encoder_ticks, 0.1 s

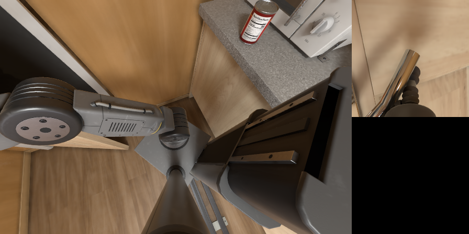R joints -43 39 26 60 -84 89 -90, 543 401 969, 83 -42 -37, 41 91 -9, 40. Torso joints 218. Base. Camera -28 106 1247, 21 -29 -93, -81 -58 0
1560,2493,2340,2731,1087,3064,1027,40,218,0,0,2048

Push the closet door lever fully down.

1542,2497,2317,2715,1044,3061,1021,40,217,0,0,2048
